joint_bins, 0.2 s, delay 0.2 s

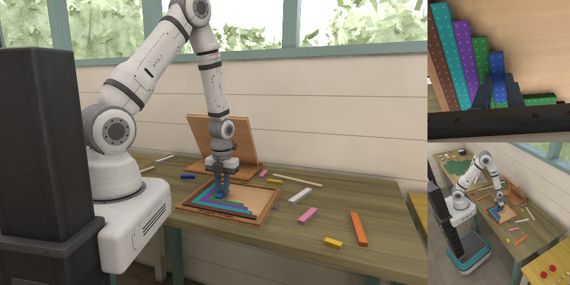R joints 34 37 131 0 12 -22, 380 -219 35, 0 0 -100, -21 -98 0, 19. Torso joints 565. Base. Camera -539 -412 440, 94 23 -24, 23 -97 -2

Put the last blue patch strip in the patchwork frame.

128 128 128 128 128 128 80 128 128 128 128
